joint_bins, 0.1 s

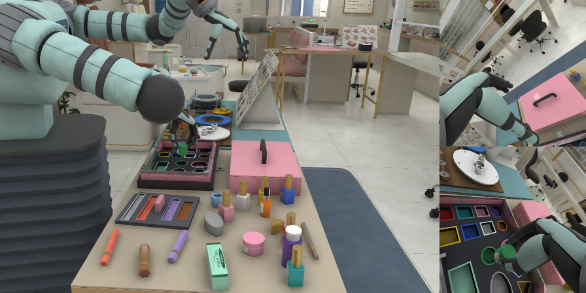R joints 65 41 -78 122 63 -94 112, 388 -35 81, -11 2 -99, 96 27 -10, 23, tips 13 22 104, 18 57 105, 3 58 105. L joints 90 8 -44 82 93 -142 124, 497 -100 337, 0 0 -100, -100 0 0, 81, tips 13 10 103, 18 -89 104, 3 -90 105. Torso joints 291. Base. Camera 268 -1072 466, 20 91 -35, 98 -21 2

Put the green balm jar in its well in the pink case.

126 126 127 125 124 130 127 26 128 128 128 128 128 128 128 128 128 128 128 128 128 128 128 128 255 128 128 128 128 128 128 128 128 128 128 128 128 128
